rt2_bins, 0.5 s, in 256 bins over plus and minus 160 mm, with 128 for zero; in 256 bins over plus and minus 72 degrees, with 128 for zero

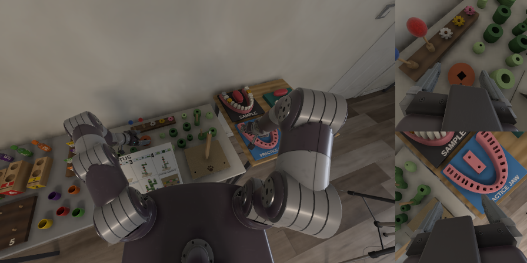R 411 -320 236, 40 -15 -90, -35 -94 0, 94. L 534 313 62, 48 -48 -73, -72 -70 -1, 94. Base. Head -4 57. Camera 13 -4 888, 55 -4 -84, -7 -100 0

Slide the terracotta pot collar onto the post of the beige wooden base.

0 128 128 128 128 128 128 0 125 124 122 128 128 128 0 128 128 128 128 128
